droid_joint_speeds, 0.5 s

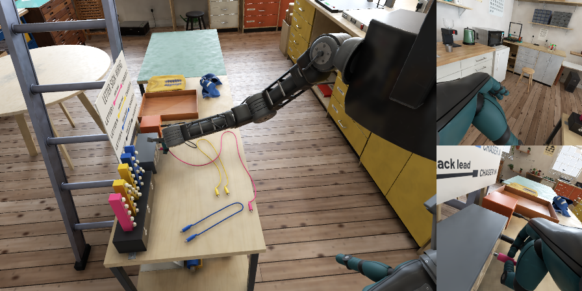R joints 12 35 5 71 -13 -88 114, 451 -681 32, 19 -24 -95, -53 -84 10, 1, tips 17 35 107, 19 56 109, 7 45 63, -10 43 56. L joints 22 27 -11 130 39 -83 62, 521 133 364, 18 -66 -73, -98 -21 -6, 96, tips 15 12 123, 21 -106 124, 4 -106 125, -13 -107 122. Torso joints 402. Base. Camera 744 170 812, -42 -62 -66, -81 59 -3

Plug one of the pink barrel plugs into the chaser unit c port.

[0.07, 0.00, -0.02, -0.08, -0.01, 0.03, -0.01, 1.00, 0.001, 0.006, -0.004, 0.002, -0.005, -0.004, 0.000, 0.000, 0.000, 0.000, 0.000, 0.000, 0.00, 0.00, 0.00, 0.00, 0.00, 0.00, 0.00, 0.00, 0.000, 0.000, 0.000, 0.000, 0.000, 0.000, 0.000, 0.000, 0.000, 0.000, 0.000, 0.000, 0.000, 0.000, 0.000, 0.000]
